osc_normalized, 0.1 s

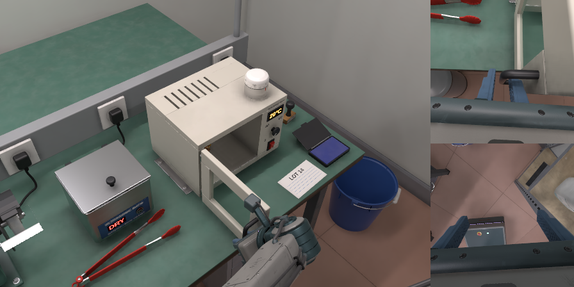R 725 -239 979, 0 0 -100, 0 -100 0, 110. L 377 566 855, 45 41 -79, 67 -74 0, 21. Camera -107 588 1652, 69 6 -72, 10 -100 1

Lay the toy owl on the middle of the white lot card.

[0.000, 0.000, 0.000, 0.000, 0.000, 0.000, -1.00, -0.056, -0.059, -0.001, 0.004, -0.004, 0.008, 0.62]
